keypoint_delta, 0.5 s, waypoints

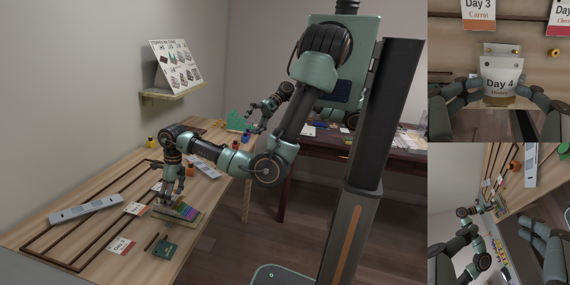R 172 365 1089, -67 50 -55, 45 86 23, 67, tips 0 -43 142, 12 41 143, -12 41 143. L -110 553 800, 1 100 1, 35 -1 93, 48, tips 0 34 132, 12 -31 131, -12 -31 131. Base. Camera 615, 2 39 92, 100 -5 0

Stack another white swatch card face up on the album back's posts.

R500500500503504500498496498t500500500i500500499m500500500 L488500505505499494508499503t500499500i500500499m500502500 B500500500
